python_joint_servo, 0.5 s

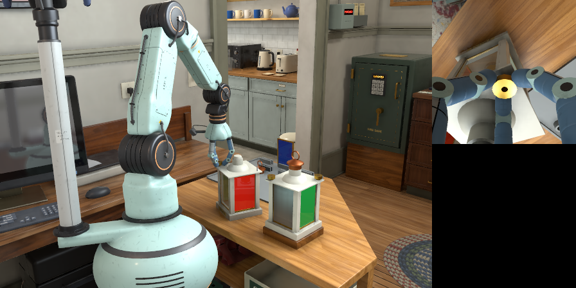R joints 42 12 123 8 39 -3, 274 -259 183, 0 -1 -100, 71 -71 0, 19, tips 0 -17 146, 15 9 146, -16 8 146. Torso joints 272. Base. Camera -1111 24 693, 94 -19 -30, -20 -98 -3
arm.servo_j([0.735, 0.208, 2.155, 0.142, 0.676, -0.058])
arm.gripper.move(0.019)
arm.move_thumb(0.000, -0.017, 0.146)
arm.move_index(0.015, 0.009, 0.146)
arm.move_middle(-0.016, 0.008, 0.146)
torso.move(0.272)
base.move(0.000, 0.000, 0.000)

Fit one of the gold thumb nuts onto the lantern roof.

arm.servo_j([0.734, 0.215, 2.148, 0.141, 0.682, 1.056])
arm.gripper.move(0.004)
arm.move_thumb(0.001, -0.009, 0.142)
arm.move_index(0.005, 0.004, 0.141)
arm.move_middle(-0.005, 0.003, 0.142)
